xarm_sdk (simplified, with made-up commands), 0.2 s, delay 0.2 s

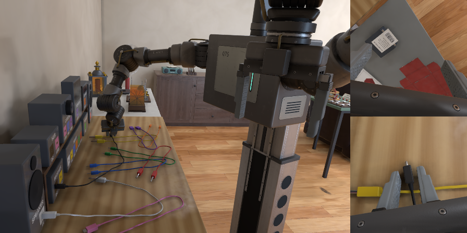R 387 -612 16, -10 -66 -74, -99 14 0, 27. L 414 397 413, 0 0 -100, -34 94 0, 110. Base. Camera 768 669 534, -49 -82 -29, -86 50 6
right.set_servo_cartesian([386.9, -612.2, 16.0, 179.7, -42.1, -98.0])
right.set_gripper_position(207)
left.set_servo_cartesian([413.8, 397.5, 413.3, 180.0, -0.3, -159.9])
left.set_gripper_position(850)
base.move(0.0, 0.0, 0.0)

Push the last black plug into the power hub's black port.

right.set_servo_cartesian([386.0, -612.0, 15.9, 179.7, -42.1, -97.5])
right.set_gripper_position(0)
left.set_servo_cartesian([413.7, 397.3, 413.6, 180.0, -0.3, -159.9])
base.move(0.1, 0.0, 0.0)
